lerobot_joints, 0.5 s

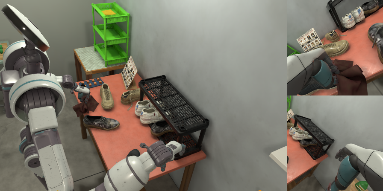R joints 3 53 32 110 75 -76 -19, 536 -573 389, 17 7 -98, 93 33 18, 108, tips 21 -6 153, 30 122 155, 6 122 154. L joints -27 41 12 121 29 -49 18, 380 447 59, 1 1 -100, -100 -3 -1, 1, tips 17 -39 153, 32 -60 154, 6 -60 154. Torso joints 562. Base. Camera -20 -1189 1399, 40 69 -61, 88 -46 7
{"right_j1.pos": 2.5, "right_j2.pos": 52.5, "right_j3.pos": 31.5, "right_j4.pos": 109.7, "right_j5.pos": 74.5, "right_j6.pos": -76.2, "right_j7.pos": -19.1, "right_grip.pos": 91, "right_thumb_x.pos": 21.4, "right_thumb_y.pos": -6.2, "right_thumb_z.pos": 153.1, "right_index_x.pos": 29.8, "right_index_y.pos": 122.2, "right_index_z.pos": 154.6, "right_middle_x.pos": 6.0, "right_middle_y.pos": 121.8, "right_middle_z.pos": 154.5, "left_j1.pos": -27.4, "left_j2.pos": 40.8, "left_j3.pos": 11.8, "left_j4.pos": 120.9, "left_j5.pos": 28.8, "left_j6.pos": -49.4, "left_j7.pos": 18.0, "left_grip.pos": 1, "left_thumb_x.pos": 17.2, "left_thumb_y.pos": -39.0, "left_thumb_z.pos": 152.8, "left_index_x.pos": 31.9, "left_index_y.pos": -60.2, "left_index_z.pos": 154.2, "left_middle_x.pos": 6.3, "left_middle_y.pos": -60.2, "left_middle_z.pos": 154.0, "t1.pos": 562.1, "forward.pos": 0.0, "left.pos": 0.0, "turn_left.pos": 0.0}

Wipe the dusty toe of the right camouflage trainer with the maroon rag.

{"right_j1.pos": 2.5, "right_j2.pos": 52.5, "right_j3.pos": 31.6, "right_j4.pos": 109.7, "right_j5.pos": 74.6, "right_j6.pos": -76.2, "right_j7.pos": -19.1, "right_grip.pos": 91, "right_thumb_x.pos": 21.6, "right_thumb_y.pos": -6.7, "right_thumb_z.pos": 153.1, "right_index_x.pos": 29.9, "right_index_y.pos": 121.7, "right_index_z.pos": 154.8, "right_middle_x.pos": 6.0, "right_middle_y.pos": 122.0, "right_middle_z.pos": 154.4, "left_j1.pos": -28.9, "left_j2.pos": 41.5, "left_j3.pos": 13.1, "left_j4.pos": 120.6, "left_j5.pos": 30.2, "left_j6.pos": -48.2, "left_j7.pos": 17.5, "left_grip.pos": 0, "left_thumb_x.pos": 23.7, "left_thumb_y.pos": -62.9, "left_thumb_z.pos": 145.2, "left_index_x.pos": 28.7, "left_index_y.pos": -44.8, "left_index_z.pos": 147.2, "left_middle_x.pos": 7.0, "left_middle_y.pos": -53.0, "left_middle_z.pos": 150.3, "t1.pos": 562.0, "forward.pos": 0.1, "left.pos": 0.0, "turn_left.pos": 0.0}
